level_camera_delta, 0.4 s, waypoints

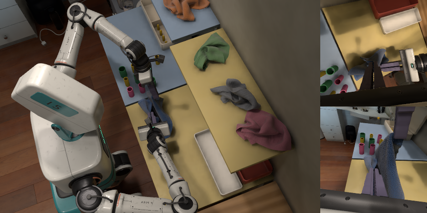R -164 1429 712, -16 57 81, 98 0 19, 4. L -132 1313 753, 20 95 -23, 11 -26 -96, 4. Base. Camera 1515, -8 88 47, 100 9 0

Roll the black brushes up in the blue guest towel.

R507509499507500501502 L500497500500500498496 B500500500
